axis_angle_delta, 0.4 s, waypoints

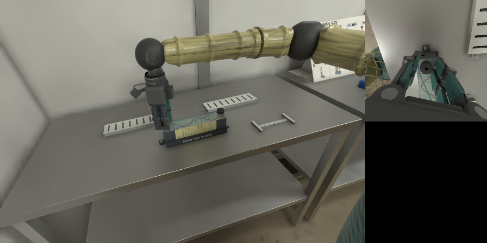R 634 312 95, 0 0 -100, 93 -38 0, 34. Base. Camera 95 359 457, 80 -17 -57, -27 -96 -10

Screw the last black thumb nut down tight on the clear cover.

position: 0.2 0.0 0.0; rotation: -0.01 0.01 -1.00 1.2; gripper: 0.0
base: 0.0 0.0 0.0
